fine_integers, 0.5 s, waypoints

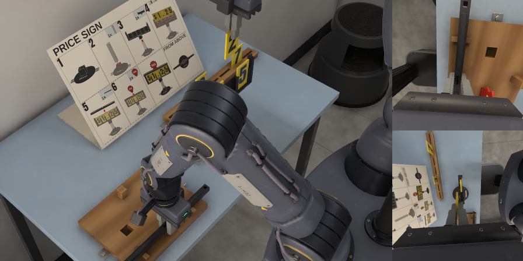R 464 -67 338, 1 0 -100, -100 -1 -1, 4. L 359 283 39, 0 0 -100, 100 0 0, 15. Base. Camera -99 715 1086, 43 -50 -75, -76 -65 0
46414,-6656,33769,-22252,22118,-55,371,35930,28288,3925,22180,22217,-19,1478,0,0,0

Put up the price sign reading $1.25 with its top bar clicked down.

44944,-4839,28633,-22251,22120,27,0,35932,28278,3864,22182,22226,-17,47,1,11,3
